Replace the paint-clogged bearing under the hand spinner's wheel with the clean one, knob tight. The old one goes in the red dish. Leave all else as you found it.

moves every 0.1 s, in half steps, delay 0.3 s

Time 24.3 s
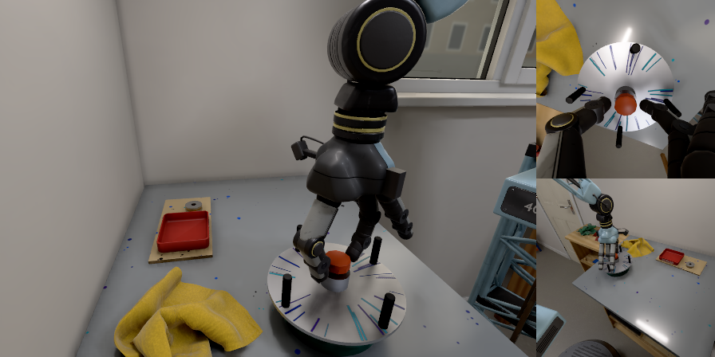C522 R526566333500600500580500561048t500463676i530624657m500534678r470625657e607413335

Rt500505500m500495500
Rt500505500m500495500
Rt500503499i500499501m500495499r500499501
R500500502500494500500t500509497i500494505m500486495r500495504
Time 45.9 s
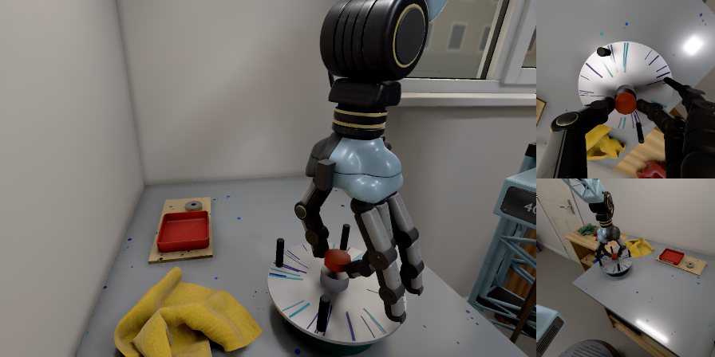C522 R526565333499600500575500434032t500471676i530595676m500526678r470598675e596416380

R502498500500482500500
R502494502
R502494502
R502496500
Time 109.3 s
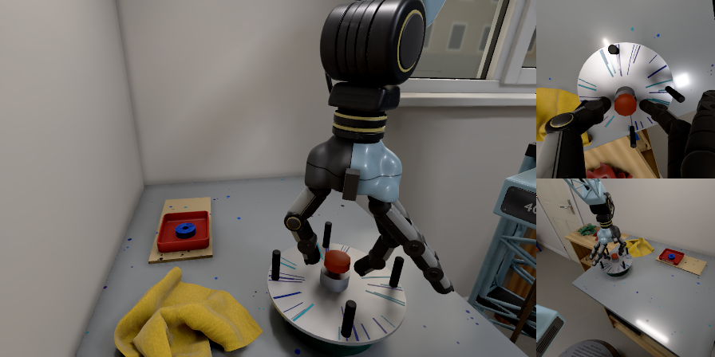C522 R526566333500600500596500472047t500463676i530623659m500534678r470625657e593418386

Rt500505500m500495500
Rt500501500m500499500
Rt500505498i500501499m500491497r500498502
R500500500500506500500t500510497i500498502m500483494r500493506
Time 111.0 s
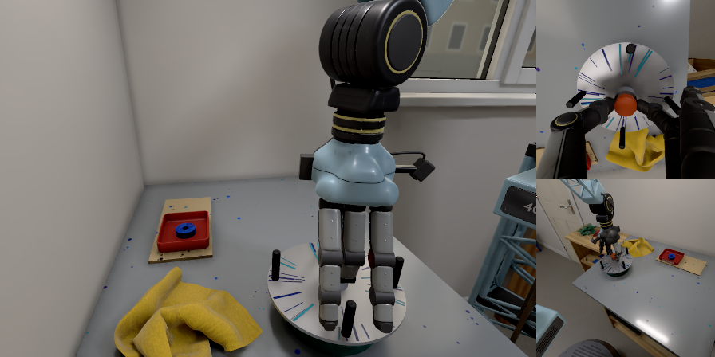C522 R526567333500600500489500401031t500471675i530602674m500525678r470600674e598414370

R500498500500598500500
R502498500500598500500
R502498500500598500500
R502498500500600500500
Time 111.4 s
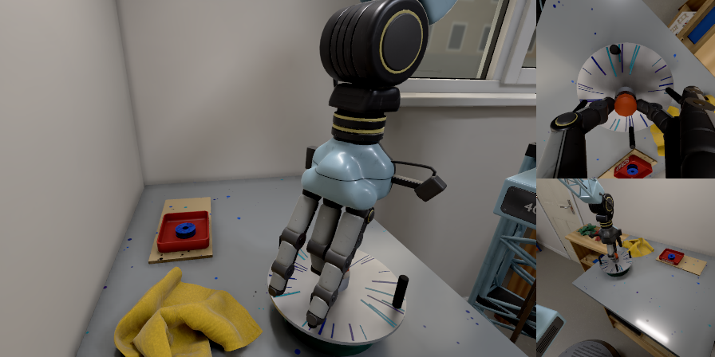C522 R526567333500600500422500438031t500471675i530602674m500525678r470598676e600413362

R500498500500600500500e508498479
R500498498500598500500
R502498500500598500500
R502498498500598500500
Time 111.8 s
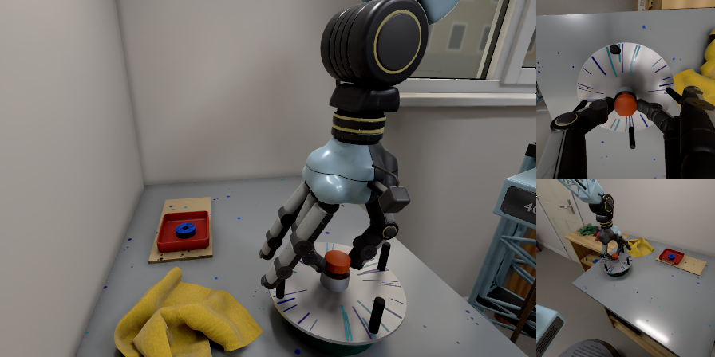C522 R526567333500600500400500494031t500471675i530602674m500526678r470598676e601412357

R500498500500598500500
R500498500500598500500
R500498500500600500500
R502498500500600500500
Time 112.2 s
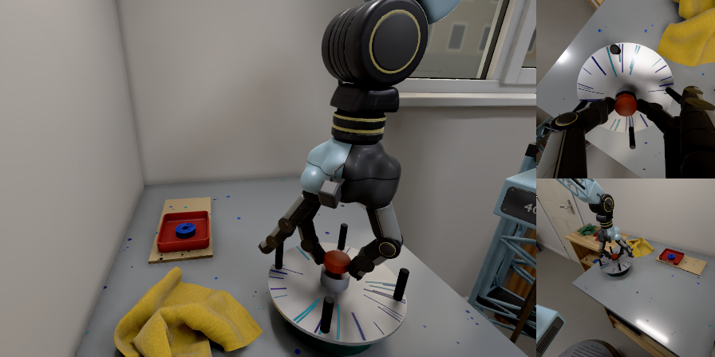C522 R526567333500600500420500559031t500471675i530602674m500526678r470598676e603412352

R502498500500598500500
R500498498500598500500
R500498500500598500500
R500498500500598500500
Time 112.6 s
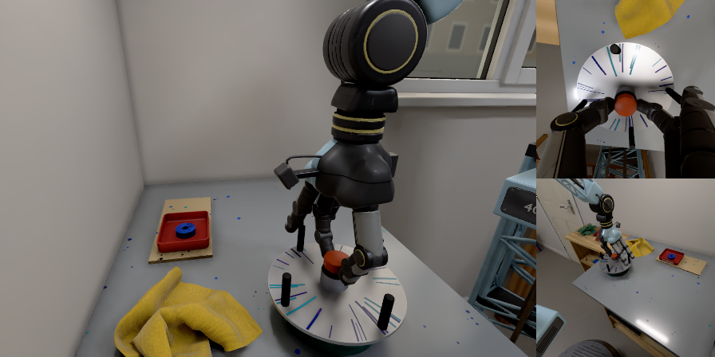C522 R526567333500600500477500597031t500471675i530602674m500526678r470598676e604412346

R502498500500590500500
R502498500500578500500
R500498500500558500500
R500498500500538500500e502500496
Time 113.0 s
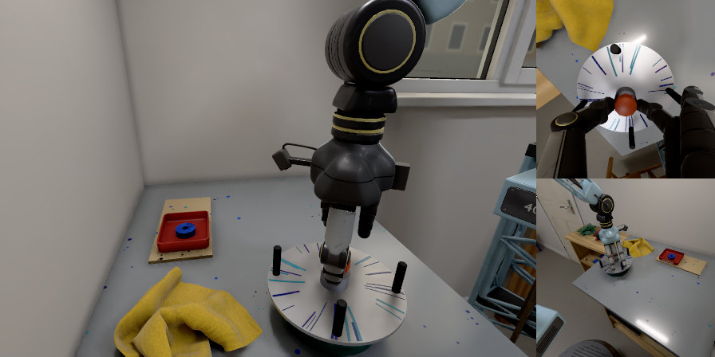C522 R526567333500600500551500586031t500471675i530602674m500526678r470598676e606413339

R500498500500518500500
hold
hold
hold
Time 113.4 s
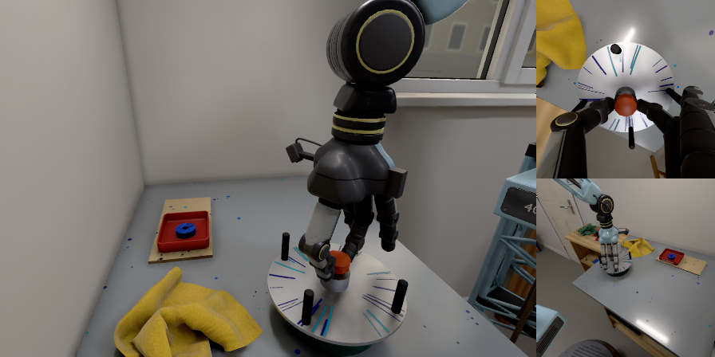C522 R526567333500600500574500568031t500471675i530602674m500525678r470598676e607413336

hold
R502496500
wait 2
Rt500512497i500505497m500481493r500500499
R502498500500498500500t500504499i500502499m500493498r500500499
R500498500500490500500t500499500i500501500m500500501r500501500
R500498500500480500500m500501500r500501500
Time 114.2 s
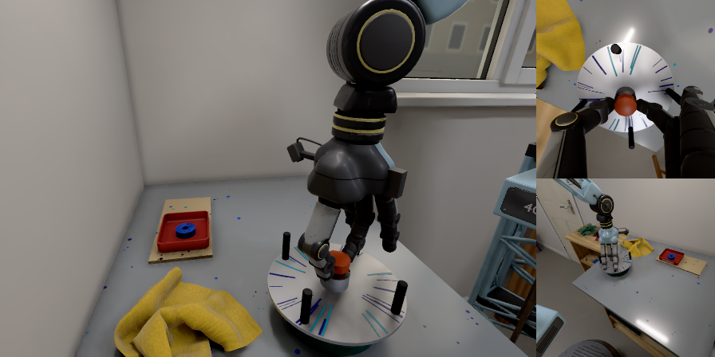C522 R526567333500600500574500567031t500471675i530602674m500525678r470598676e607413337

R500498498500462500500
R502500498500442500500t500500499i500498501m500500499
R500500502500422500500t500497500i500502499m500503499r500504498
R500500502500408500500t500493500i500509494m500507499r500511494
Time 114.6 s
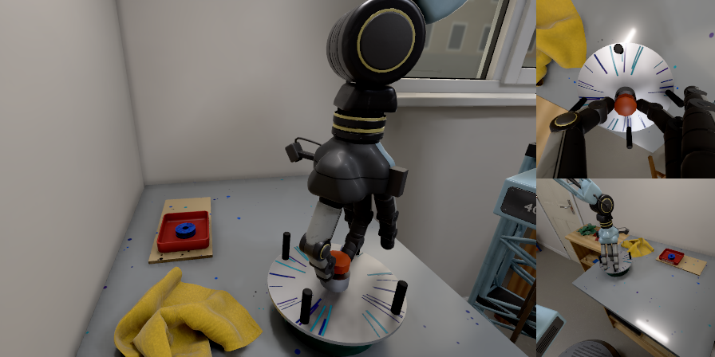C522 R526566333500600500567500574035t500469676i530603673m500528679r470599675e606413338

R498498500500402500500t500492500i500513491m500508499r500509495
R500498500500402500500t500495500i500512491m500505500r500519486
R500500500500402500500t500499500i500509493m500501500
R500500500500402500500i500514488r500512491
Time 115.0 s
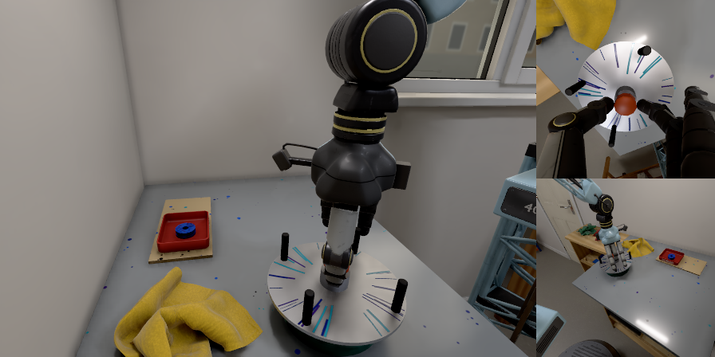C522 R527567333500600500525500597040t500467675i530606672m500531678r470603673e606413342

R500500500500402500500r500507494
R500498500500402500500i500512490
R502500500500402500500
R500500500500402500500i500508493r500504496e491498535
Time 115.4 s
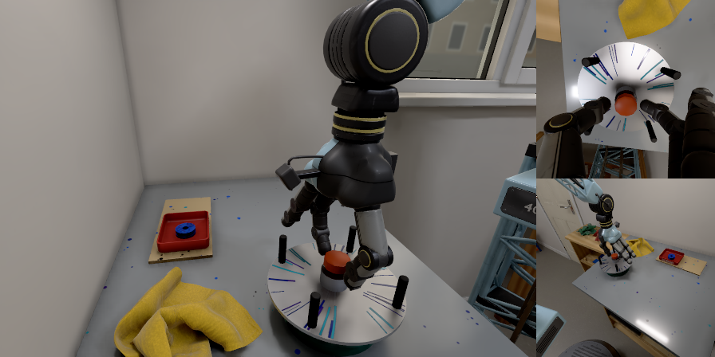C522 R526567333500600500449500586049t500463675i530615665m500535678r470622660e604412348

R500500500500402500500i500504496r500505496
R500498502500402500500i500502498
R502500500500402500500r500504496
R500500500500402500500r500501499
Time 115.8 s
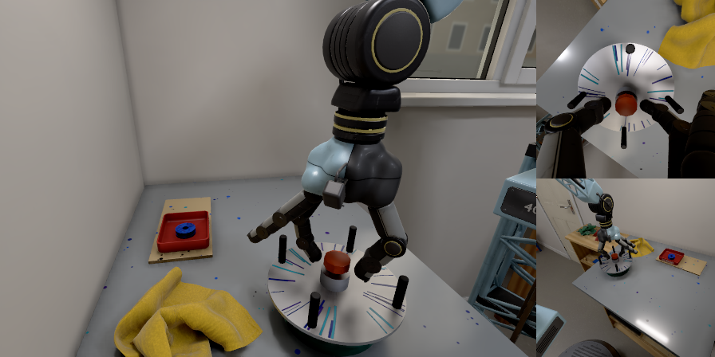C522 R526566333500600501406500533048t500463675i530624658m500535678r470621661e602412355

R500500502500402500500
R500500502500402500500
R500500500500402500500
R500500500500402500500
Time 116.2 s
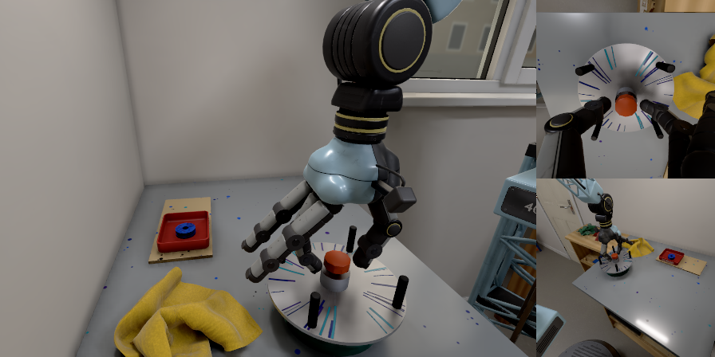C522 R526566333500600500406500465048t500463675i530625657m500535678r470625657e601412360

R500500500500402500500
R500500500500402500500
R498500500500400500500e487508539
R498500500500400500500
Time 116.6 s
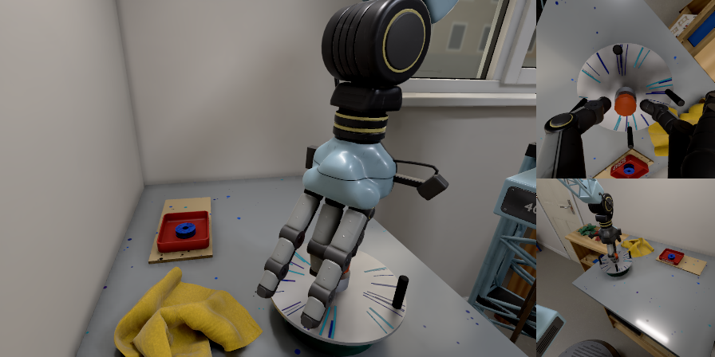C522 R527566333500600500451500413048t500463675i530625657m500535678r470625657e599413366

R500500500502398500500
R502498500502398500500
R500500500500398500500
R500500502500408500500
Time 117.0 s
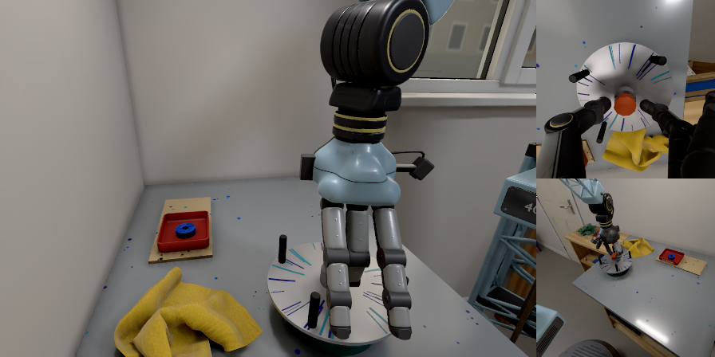C522 R526566333500600500520500402048t500463675i530625657m500535678r470625657e597414373

R500500500500422500500
R500500498500444500500
R500500500500464500500
R500500502500482500500
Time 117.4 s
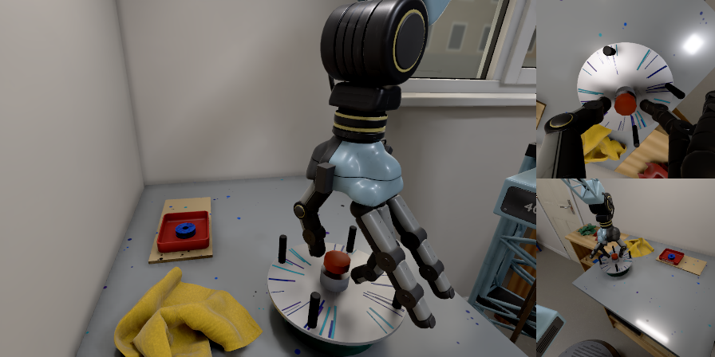C522 R526566333500600500573500432048t500463675i530625657m500535678r470625657e596416379

hold
hold
hold
hold
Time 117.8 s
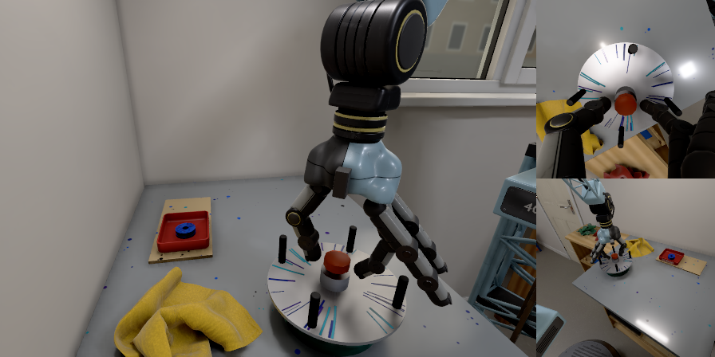C522 R526566333500600500590500457048t500463675i530625657m500535678r470625657e594417383

R500500500500502500500
Rt500504501m500496501
hold
Rt500504500m500496500
Rt500505500m500495500
